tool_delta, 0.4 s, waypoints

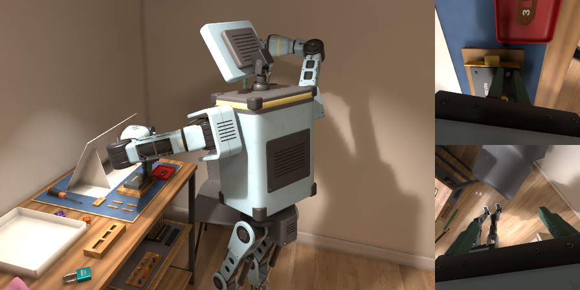R 209 469 1891, 0 100 0, 79 0 62, 110. L -308 810 1486, -1 100 1, 87 2 -49, 16. Base. Camera 1728, 1 40 92, 100 -3 0

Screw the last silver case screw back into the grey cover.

R500500500 L500501499500500499484 B500500500
